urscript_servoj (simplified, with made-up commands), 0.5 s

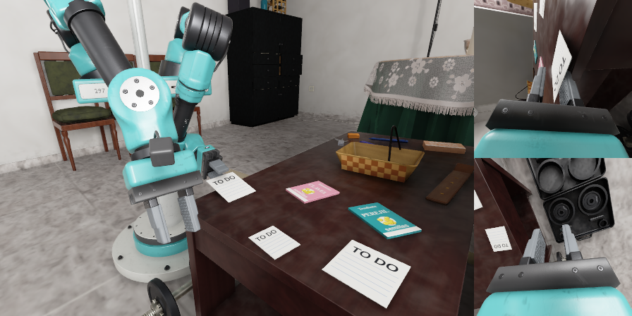R joints -6 83 71 -91 15 77, 832 -27 618, 45 10 -89, 21 -98 0, 33. L joints -5 98 111 28 -106 83, 478 154 534, 91 29 -29, -28 -8 -96, 27. Camera 1142 -54 822, -88 35 -32, 38 92 -4
right: servoj([-0.1040, 1.4447, 1.2457, -1.5897, 0.2618, 1.3385])
right: rq_move(167)
left: servoj([-0.0810, 1.7088, 1.9443, 0.4857, -1.8492, 1.4553])
left: rq_move(182)

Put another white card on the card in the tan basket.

left: rq_move(209)
